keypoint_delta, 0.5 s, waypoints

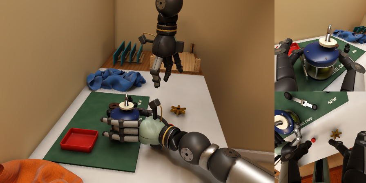R 89 294 690, -1 100 -1, 53 1 85, 45, tips 0 -32 145, 23 97 134, 0 30 147, -23 100 132. L -23 377 591, -73 8 68, 68 0 73, 80, tips 0 52 145, 23 -77 145, 0 -46 147, -23 -77 145. Base. Camera 447, 1 44 90, 100 -3 0

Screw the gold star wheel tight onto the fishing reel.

R573577549487500506514500496t500500500i500507494m500501500r500504496 L500500500490499489511499511t500460493i500500500m500557479r500500500
